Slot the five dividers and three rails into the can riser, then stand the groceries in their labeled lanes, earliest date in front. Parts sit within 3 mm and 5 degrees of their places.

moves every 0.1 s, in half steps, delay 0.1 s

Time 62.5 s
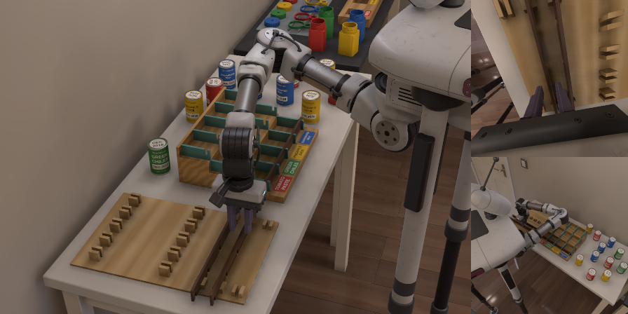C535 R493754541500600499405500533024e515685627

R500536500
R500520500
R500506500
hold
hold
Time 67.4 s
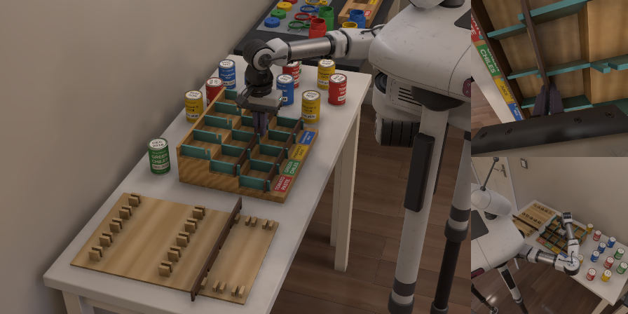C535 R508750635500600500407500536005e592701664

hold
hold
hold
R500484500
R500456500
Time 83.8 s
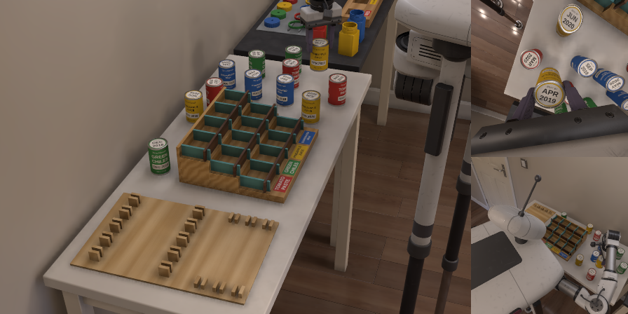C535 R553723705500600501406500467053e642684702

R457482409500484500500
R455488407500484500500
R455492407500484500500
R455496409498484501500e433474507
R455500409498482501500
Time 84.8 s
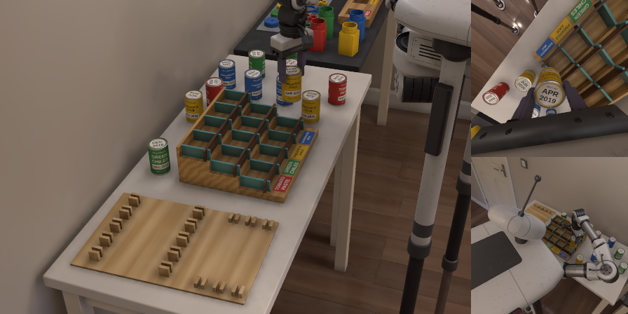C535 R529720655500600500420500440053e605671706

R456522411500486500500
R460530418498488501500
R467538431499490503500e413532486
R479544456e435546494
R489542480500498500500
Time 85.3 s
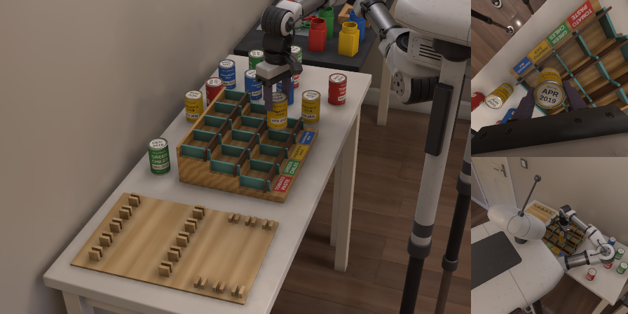C535 R518729633499600500428499431053e577675702

R498524494
hold
hold
hold
R500522500
R500546500
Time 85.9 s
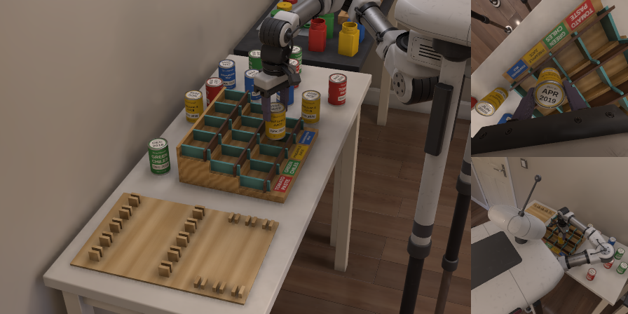C535 R517733632499600500428500431053e573679702

R500550500
R501540502
R500522500
hold
R500500500
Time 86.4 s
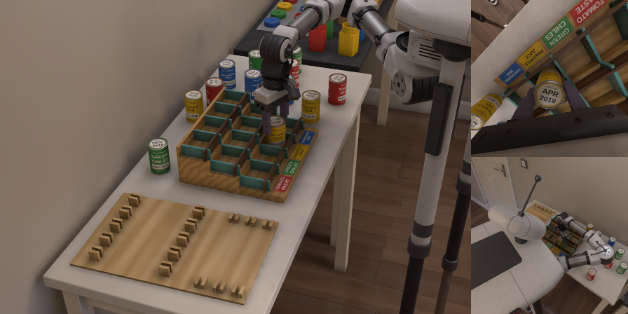C535 R517744632500600500428500431053e572683703

hold
R500502500500500500511
hold
hold
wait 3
R500494500
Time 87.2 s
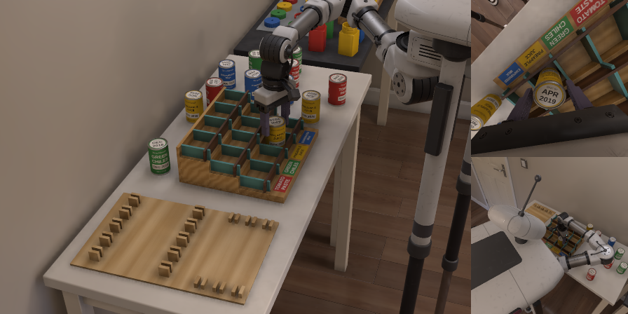C535 R517744632500600500428500431064e572683703

R500468500
R497444505
R490438528
R482444554
R473464578
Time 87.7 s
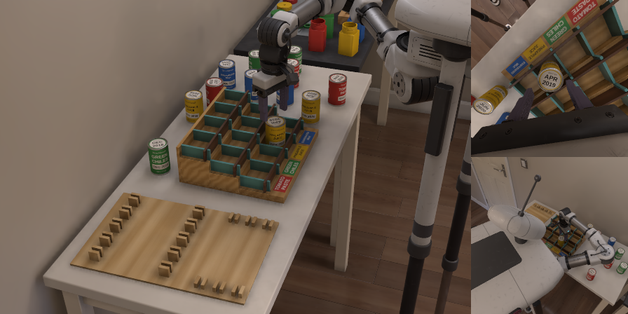C535 R516733636499600500428499431064e574680703

R467482593
R465492598
R464496600
R465498600
R465500600
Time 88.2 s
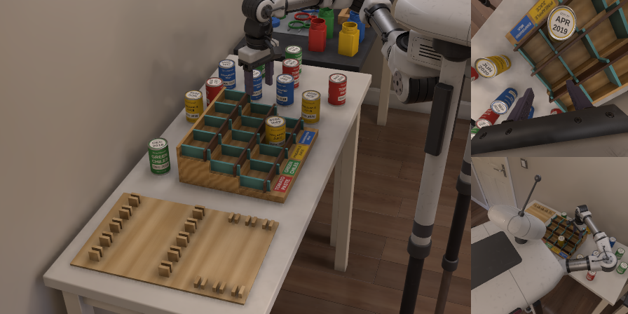C535 R507729662500600499428499431064e583682707

R465500600
R465500600
R465500598
R463502599
R463504599
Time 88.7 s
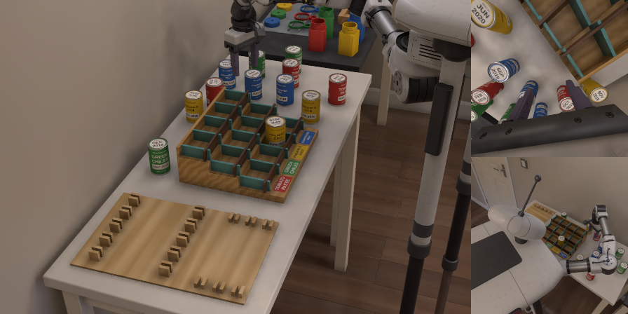C535 R498729689500600499428500431064e584686708

R464506600
R465508598
R465512598
R465520593
R467526585
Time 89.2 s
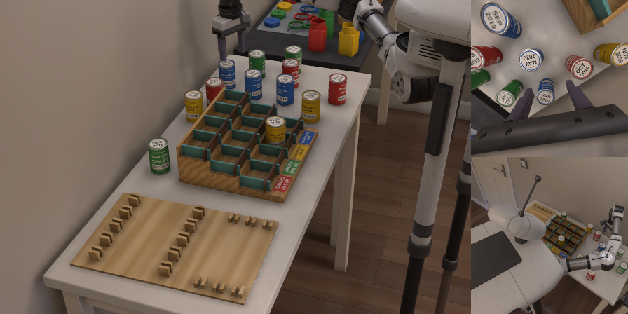C535 R489731717501600499428500431064e577688706

R477534558
R487536530
R493524511
hold
hold
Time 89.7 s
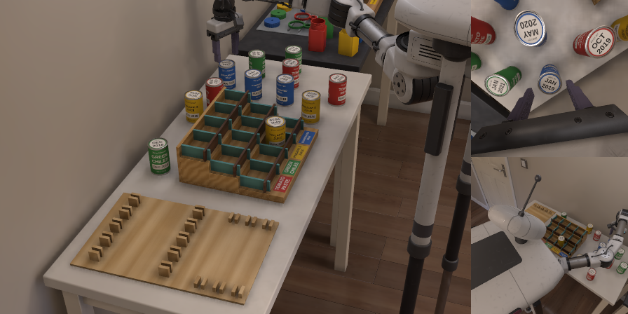C535 R485739728501600500428500431064e571692705

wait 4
R497500499
hold
hold
hold
R502522499
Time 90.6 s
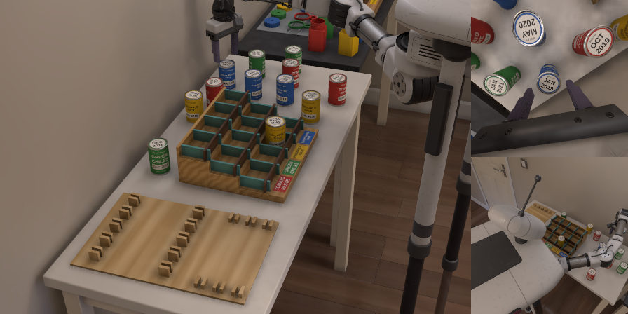C535 R485739727500600500428500431064e570692704

R502544499
R501552502
R501544502
R500524500
hold
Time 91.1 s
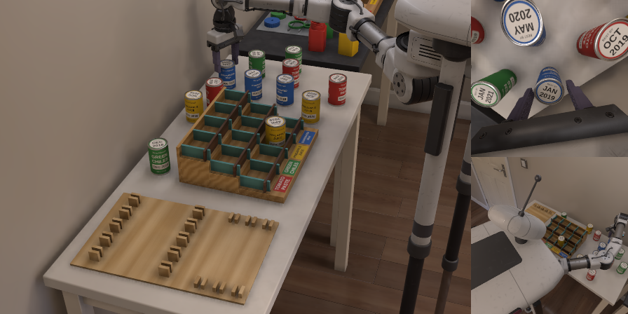C535 R485749727500600500428500431064e572697706

hold
R500500500
R500500500500500500460
R500500500500500500460
R500500500500500500460
R500500500500500500460
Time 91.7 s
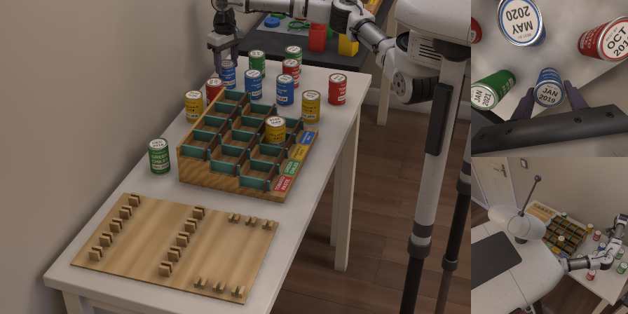C535 R485749727500600500428500431053e572697706

R500496500500500500490
R499470498500500500490
R501438496500500500490
R508414485
R515404474500502500500
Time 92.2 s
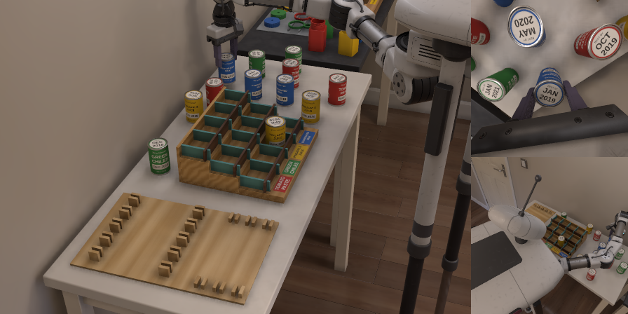C535 R485741727500600500428500431053e571694705

R524408456500504500500
R531420439500506500500
R539438426500506500500
R542454417498508501500
R547468411497510499500
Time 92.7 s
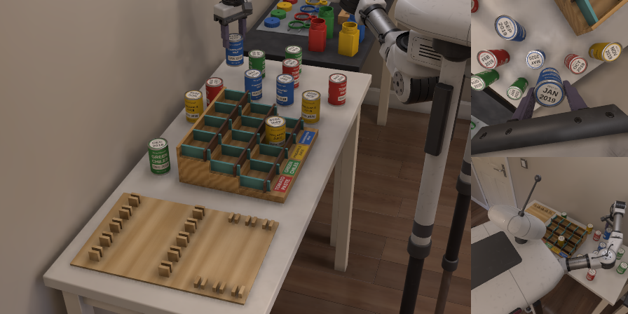C535 R492721714500600501425500434053e579683705

R548478408497510499500
R549486406500510500500
R548494404500510500500
R548500404497510499500
R548504404497510499500
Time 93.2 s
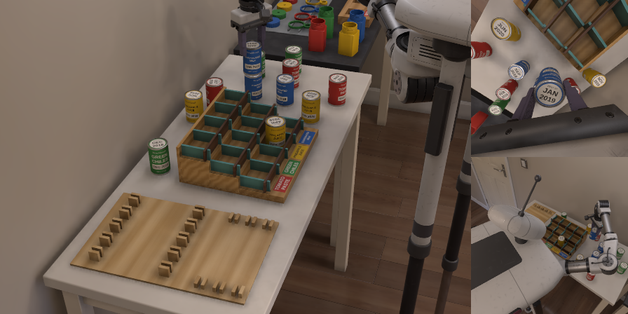C535 R505715686499600501419500441053e590678707

R549508406497510499500
R549512406500510500500
R547520407500510500500
R544530410497508499500
R540546422497506499500
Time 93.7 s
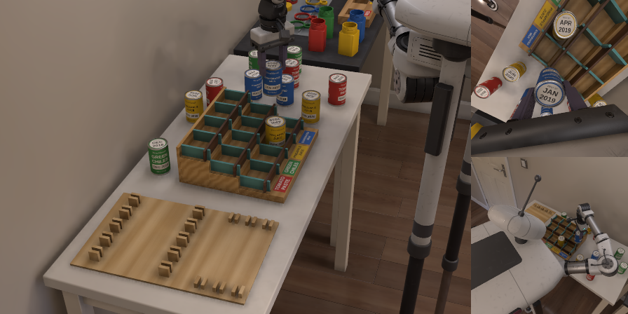C535 R518719660499600501414500449053e594675706

R532560437498506501500
R519558462
R508548485
R501528497
hold
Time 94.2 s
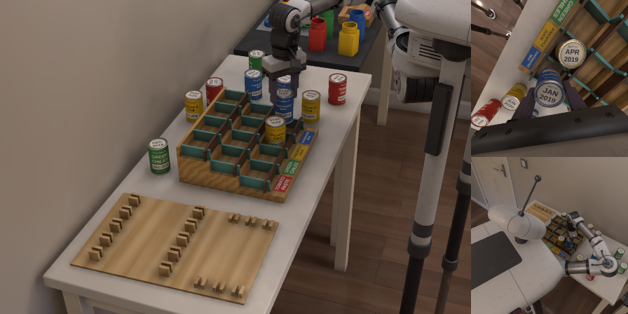C535 R524733649499600500412499452053e593678707

hold
hold
R500522500
R502546499502500499500
R502550499
R500540500
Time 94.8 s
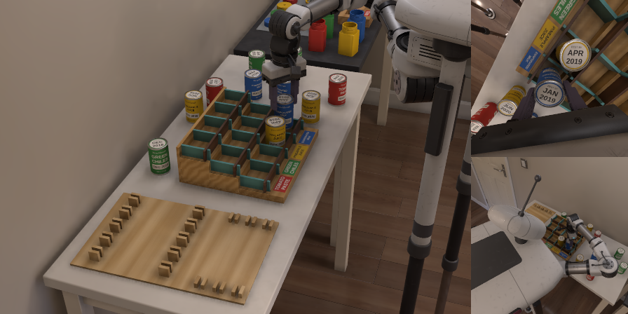C535 R524738649499600500412499452053e592680708

R500522500
hold
hold
R499502498499500498511
hold
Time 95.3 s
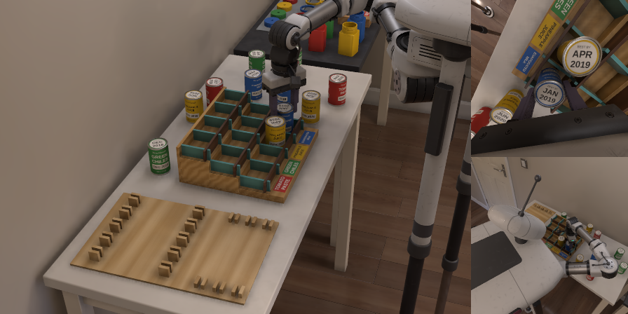C535 R524743649499600500412500452053e591683709

hold
hold
hold
hold
R500484500
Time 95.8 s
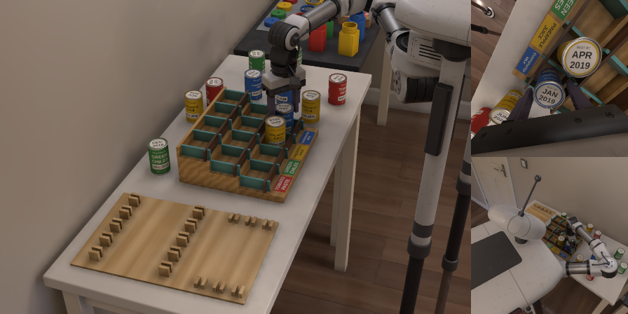C535 R524744649500600500412500452064e591683708

R500456500
R502440520501498502500
R507442553500496500500
R512456580500494500500
R512474595500492500500e566512508
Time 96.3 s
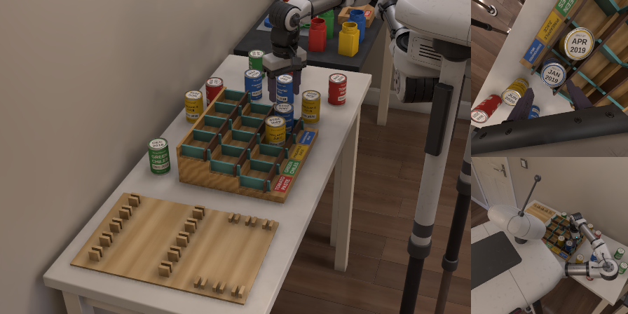C535 R525733654500600500413500451064e596680708

R512486601500490500500e563516507
R512492601500488500500e556520505
R515496603500488500500
R513500603502490499500
R513502603502490499500e539498496
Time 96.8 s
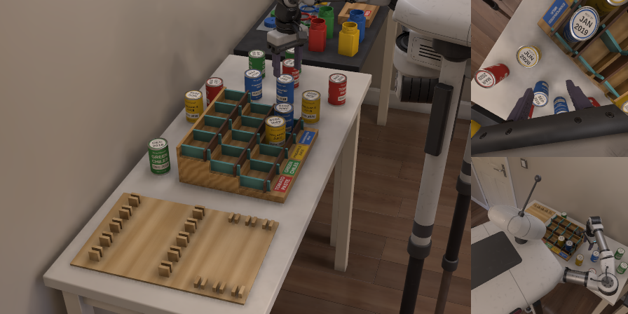C535 R529728684499600499419499442064e613685710

R513502603500490500500e535482491
R513504603500490500500e532492494
R512510601502488499500
R512518599502490499500
R512526593501492502500
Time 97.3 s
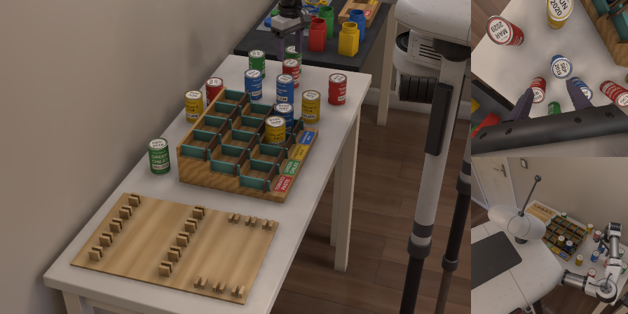C535 R532730709500600500425500434064e621685709

R509532573501494502500
R506538542502496499500
R501532516
R499516504
hold
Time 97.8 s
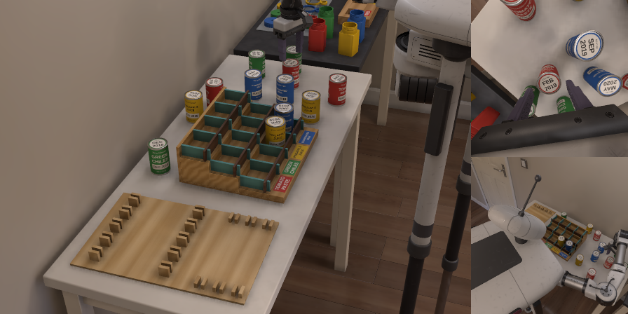C535 R535739726500600500428500431064e622691710

hold
R500522500
R500544500
R500550500
R500544500
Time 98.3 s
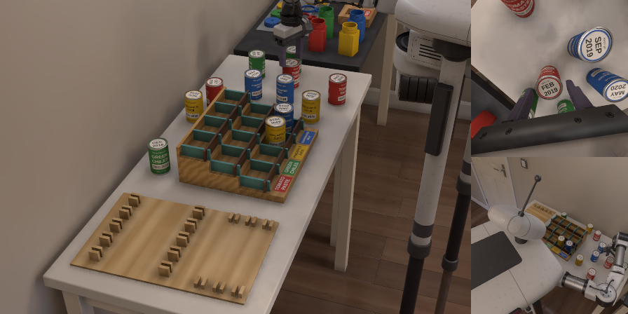C535 R535743726500600500428500431064e623693710

R500524500
R500508500
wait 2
R500500500500500500460
R500500500500500500460
R500500500500500500460
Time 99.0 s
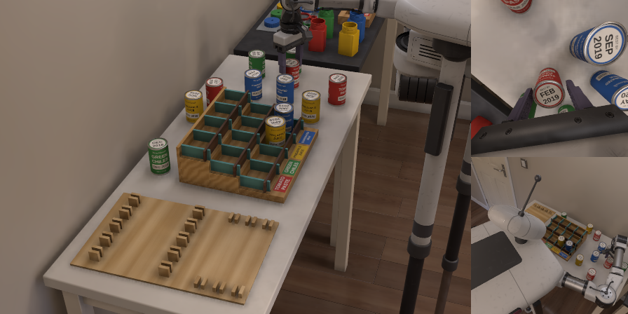C535 R535749726500600500428500431064e623696711

hold
R500500500500500500460
R500500500500500500490
R500494500500500500490
R500466500500500500490
R499434498
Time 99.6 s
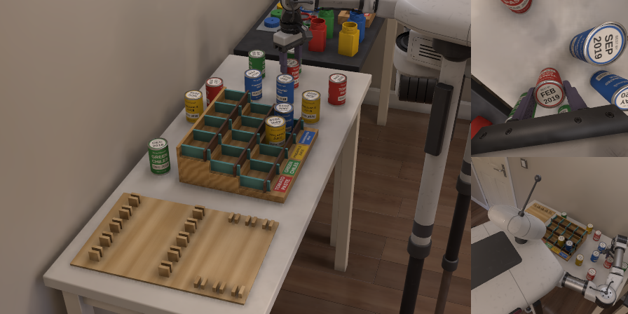C535 R535749726500600500428500431053e623696711

R498410486
R494402470
R486412446
R480430420
R478448406
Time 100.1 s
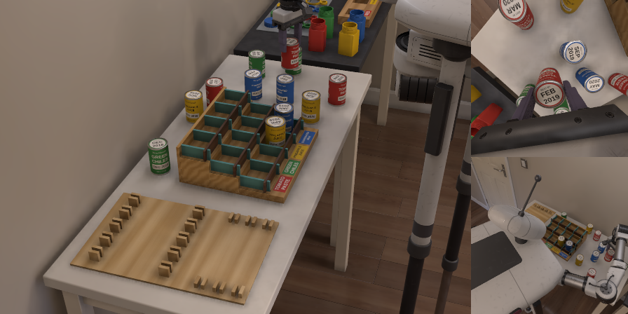C535 R534729721500600500428500431053e621685709

R477462398
R476472394
R476480394
R475486392
R475488392
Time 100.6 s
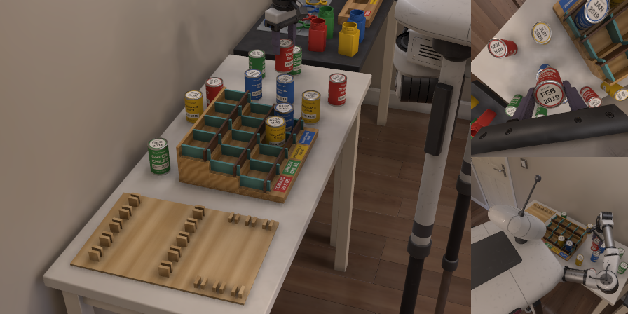C535 R527717692500600500428500431053e613677708

R475492392e448470490
R475494392e443468485
R474498390e436476485
R474500390e419502491
R475500392e414504488
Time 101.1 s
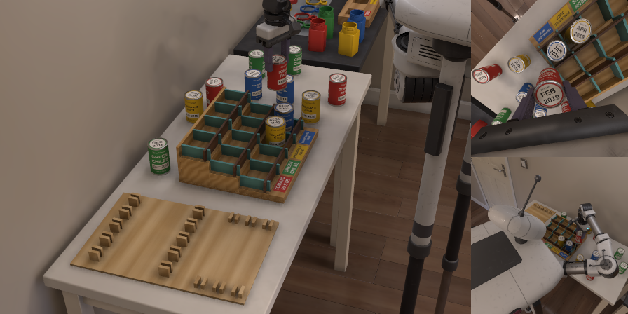C535 R520715662500600500428500431053e597669704

R475502392e415494478
R475504392e405506474
R475506392e403506467
R475508392e403510460
R475512392e400518453
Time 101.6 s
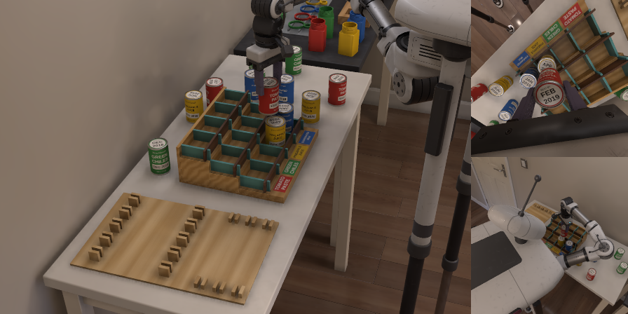C535 R512716632500600500428500431053e572670698

R476520394
R477526398
R478538406
R480550420e427540452
R488554449e448552475
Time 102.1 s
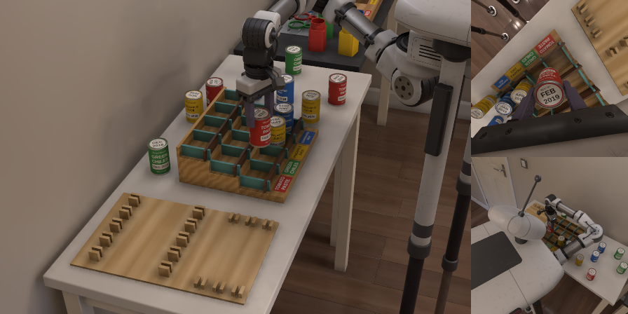C535 R506722606500600500428500431053e548671682

R495550478e474538492
R501528496
hold
hold
hold
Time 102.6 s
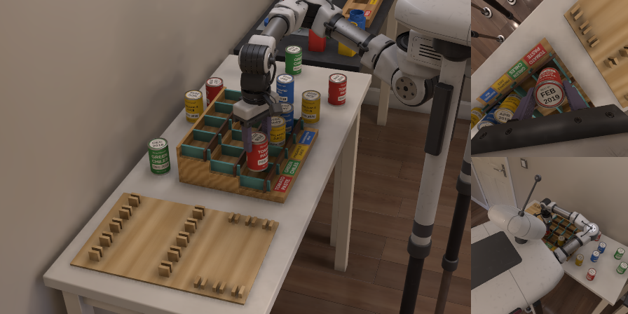C535 R504733597500600500428500431053e540680679

R499514503
R499530503
R500538500
R500536500
R500530500
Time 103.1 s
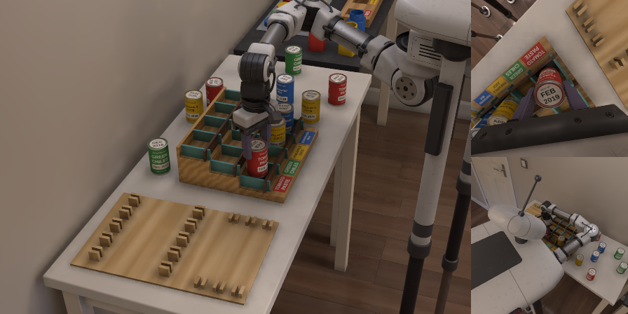C535 R504739597500600500428500431053e540682679

R500522500
R500512500
hold
hold
R500502500500500500511
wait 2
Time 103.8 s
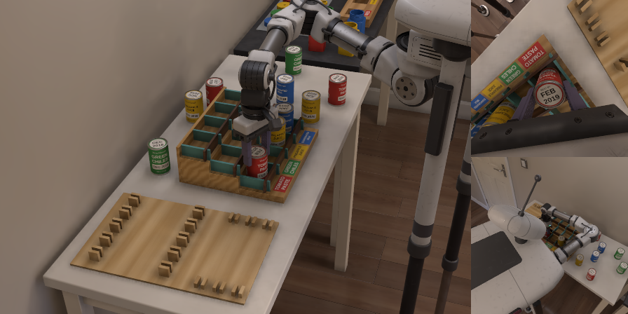C535 R504744597500600500428500431053e539684680

hold
hold
hold
R500482500
R500454500
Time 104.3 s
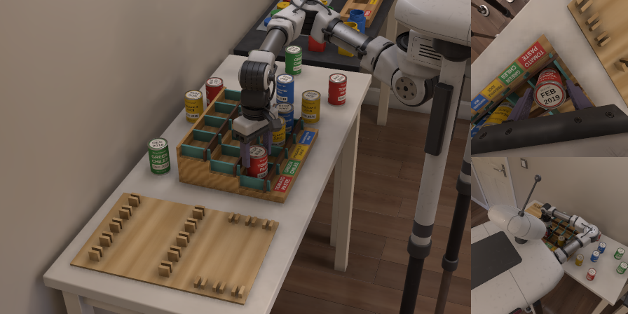C535 R504744597500600499428500431064e539685680

R485436505
R458436514
R431452521
R410474527
R401490531
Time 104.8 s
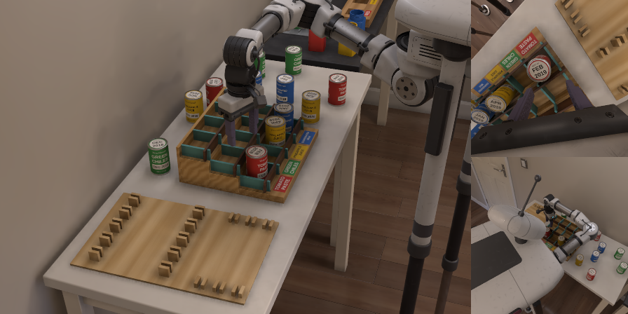C535 R493729600500600499428500431064e540679678

R397496532
R397500534
R397502532
R397506532
R397508532
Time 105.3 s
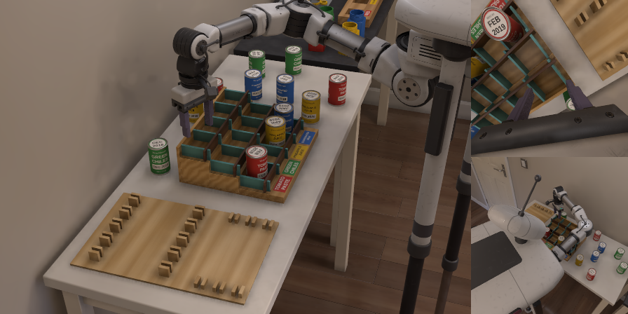C535 R465729610501600499428500431064e533682670

R399516531
R404526529
R425536522
R454542515
R479536507
